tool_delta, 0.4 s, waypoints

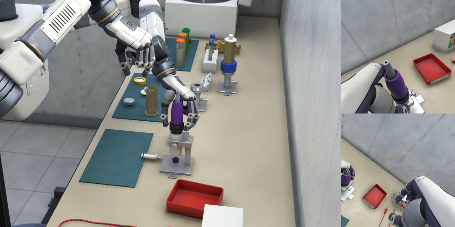R -70 522 1180, 0 100 0, 99 0 -15, 15, tips 15 26 124, 15 68 125, 6 44 74, -10 40 66, -22 39 59. L 34 756 1344, -13 92 -38, -95 -1 32, 47, tips 15 -16 124, 24 -78 126, 6 -78 126, -10 -41 64, -22 -40 56. Camera 897, 1 47 88, 100 -2 0

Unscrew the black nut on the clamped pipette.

R499500500t500500500i500500500m500500500r500500500l501500500 L501497499476500556499t500501500i500499500m500500500r500500502l500500503
